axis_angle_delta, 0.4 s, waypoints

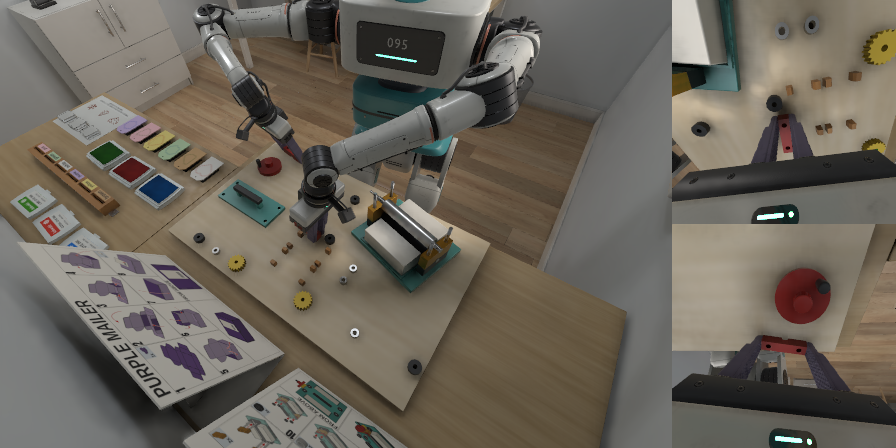R 266 -269 37, -32 12 -94, -36 -93 0, 79. L 512 -60 37, -4 -17 -98, 97 -26 0, 19. Base. Camera 877 203 681, -52 -29 -81, -42 91 -5

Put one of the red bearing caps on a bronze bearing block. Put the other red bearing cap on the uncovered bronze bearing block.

right position: 0.5 1.3 1.6; rotation: -0.16 -0.23 -0.96 3.6; gripper: 6.9
left position: 0.0 0.0 2.7; gripper: 0.0
base: 0.0 0.0 0.0
